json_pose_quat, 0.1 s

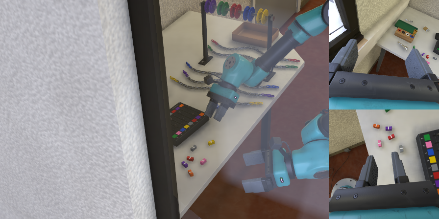R 812 4 141, 27 71 -65, 92 -39 -3, 30. L 589 407 286, 94 22 -26, 23 -97 0, 94. Camera 344 1429 1261, 34 -74 -58, -93 -36 -8
{"right": {"position": [0.812, 0.004, 0.141], "rotation": [0.243, -0.762, -0.497, -0.338], "gripper": 0.030}, "left": {"position": [0.589, 0.407, 0.286], "rotation": [0.070, -0.788, -0.090, -0.606], "gripper": 0.094}}

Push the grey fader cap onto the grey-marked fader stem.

{"right": {"position": [0.849, 0.031, 0.117], "rotation": [0.239, -0.758, -0.499, -0.345]}}
